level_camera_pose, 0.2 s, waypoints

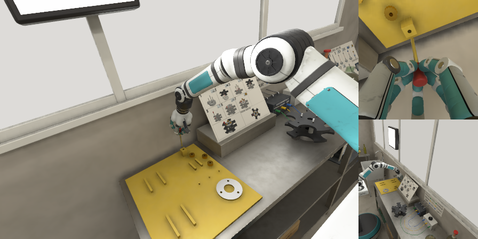R -79 494 780, -24 92 31, -68 -38 62, 14, tips 0 -15 147, 14 -5 147, 9 12 146, -9 11 146, -13 -5 146. Base. Camera 1489, -8 48 87, 99 16 0
R480623445476592531432462562014t500500500i500500500m500500500r500500500l500500500 B500500500

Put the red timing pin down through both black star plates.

R482623445476592531432462563000t500510494i484505490m492488492r509489492l513505492
